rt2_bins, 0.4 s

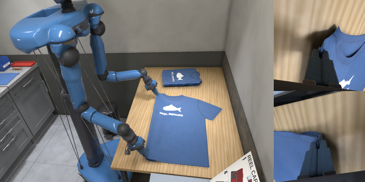R 446 -316 48, 47 0 -88, -88 0 -47, 5. L 447 311 48, 47 0 -88, 88 0 47, 5. Base. Camera 673 -1120 1096, -22 79 -57, 98 19 -11

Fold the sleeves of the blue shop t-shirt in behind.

0 111 128 118 128 127 128 235 110 128 117 128 126 128 236 128 128 128
